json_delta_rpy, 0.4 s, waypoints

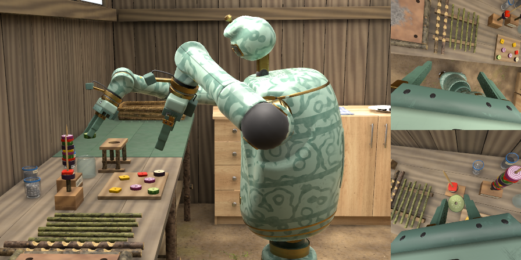R 668 -140 245, 52 27 -81, 45 -89 0, 38. L 350 286 327, 37 -23 -90, -8 -97 21, 110. Base. Camera 180 1533 586, 7 -98 -19, -100 -7 -1

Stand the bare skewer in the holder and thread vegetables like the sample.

{"right": {"position": {"x": 34.4, "y": 38.0, "z": 34.3}, "rotation": {"roll": 0.0, "pitch": -0.4, "yaw": -3.6}, "grip": 0.32}, "left": {"position": {"x": -0.2, "y": 0.0, "z": 0.1}, "rotation": {"roll": -0.1, "pitch": 0.0, "yaw": 0.0}}}
